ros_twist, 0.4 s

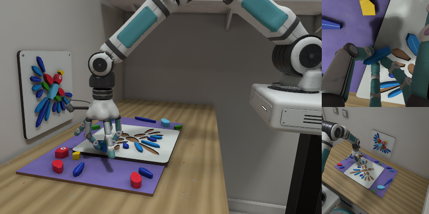R 634 143 53, 0 0 -100, -59 -81 0, 20, tips 0 -17 147, 110 -36 132, 10 15 146, -11 15 147, -109 -36 132. Base. Camera 335 817 350, 17 -96 -23, -98 -18 5

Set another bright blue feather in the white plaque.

twist: {linear: {x: -0.112, y: -0.241, z: 0.007}, angular: {x: 0.01, y: 0.00, z: 1.48}}
gripper: {position: 0.016}
thumb: {thumb_x: 0.000, thumb_y: 0.000, thumb_z: 0.000}
index: {index_x: 0.000, index_y: 0.000, index_z: 0.000}
middle: {middle_x: 0.000, middle_y: 0.000, middle_z: 0.000}
ring: {ring_x: 0.000, ring_y: 0.000, ring_z: 0.000}
little: {little_x: 0.000, little_y: 0.000, little_z: 0.000}
cmd_vel: {linear: {x: 0.000, y: 0.000}, angular: {z: 0.000}}
